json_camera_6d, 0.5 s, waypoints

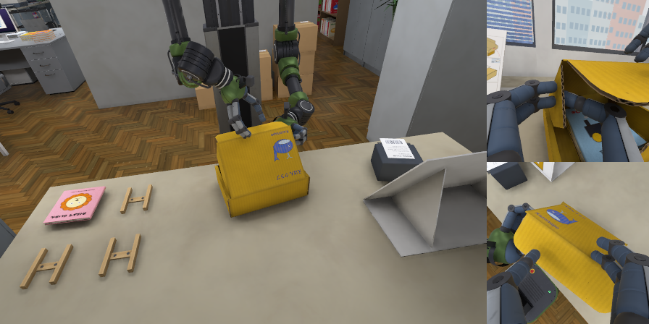R 30 -110 770, 50 82 26, -53 53 -66, 82, tips 0 -52 145, 12 51 147, -12 43 148. L 135 -62 806, -7 54 -84, -99 4 11, 2, tips 0 -3 126, 12 -22 131, -12 -23 130. Base. Camera 595, -8 -79 -61
{"right": {"position": [0.030, -0.110, 0.770], "rotation": [0.684, -0.199, -0.702, -0.527, 0.531, -0.664], "gripper": 0.082, "thumb": [0.000, -0.052, 0.145], "index": [0.012, 0.051, 0.147], "middle": [-0.012, 0.043, 0.148]}, "left": {"position": [0.135, -0.062, 0.806], "rotation": [-0.096, -0.840, -0.533, -0.993, 0.043, 0.111], "gripper": 0.002, "thumb": [0.000, -0.003, 0.126], "index": [0.012, -0.022, 0.131], "middle": [-0.012, -0.023, 0.130]}, "base": [0.000, 0.000, 0.000]}

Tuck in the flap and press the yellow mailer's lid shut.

{"right": {"position": [0.028, -0.103, 0.764], "rotation": [0.688, -0.263, -0.676, -0.486, 0.525, -0.699], "gripper": 0.085, "thumb": [0.000, -0.051, 0.145], "index": [0.012, 0.050, 0.147], "middle": [-0.012, 0.050, 0.147]}, "left": {"position": [0.134, -0.062, 0.806], "rotation": [-0.095, -0.841, -0.532, -0.993, 0.040, 0.115], "gripper": 0.000, "thumb": [0.000, -0.007, 0.123], "index": [0.012, -0.017, 0.128], "middle": [-0.012, -0.017, 0.128]}, "base": [0.000, 0.000, 0.000]}
